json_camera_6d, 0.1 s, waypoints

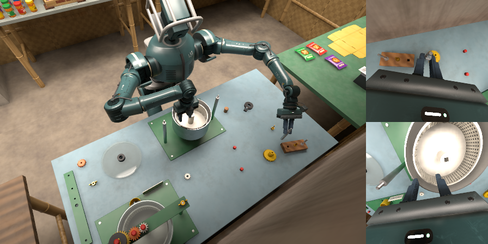R 10 -24 1023, -5 55 83, 88 -37 29, 43. L 549 51 1067, 1 98 20, -100 2 -7, 14. Base. Camera 1061, 5 -55 -84
{"right": {"position": [0.010, -0.024, 1.023], "rotation": [-0.474, -0.748, 0.465, 0.879, -0.374, 0.294], "gripper": 0.043}, "left": {"position": [0.549, 0.051, 1.067], "rotation": [0.071, 0.203, -0.977, -0.997, 0.023, -0.068], "gripper": 0.014}, "base": [0.000, 0.000, 0.000]}

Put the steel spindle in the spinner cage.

{"right": {"position": [-0.049, 0.036, 0.993], "rotation": [-0.411, -0.773, 0.484, 0.910, -0.322, 0.260], "gripper": 0.048}, "left": {"position": [0.461, 0.022, 1.050], "rotation": [-0.067, 0.200, -0.978, -0.989, -0.144, 0.038], "gripper": 0.000}, "base": [0.000, 0.000, 0.000]}
